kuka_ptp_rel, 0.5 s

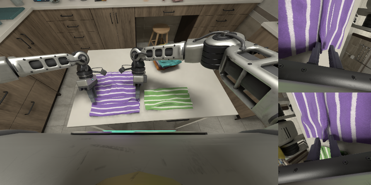R joints 75 6 -107 69 -63 83 -34, 333 9 871, -60 3 -80, 80 4 -60, 22. L joints 68 51 -97 92 -76 90 -46, 311 244 870, -60 -10 -80, -80 -4 60, 22. Torso joints 478. Base. Head 0 62. Camera 104 0 1332, 47 0 -88, 0 -100 0

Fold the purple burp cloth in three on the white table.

R: PTP_REL {A1 0.29, A2 0.14, A3 0.16, A4 0.32, A5 0.13, A6 0.18, A7 0.20}
L: PTP_REL {A1 0.24, A2 0.19, A3 0.14, A4 0.33, A5 0.14, A6 0.28, A7 0.21}
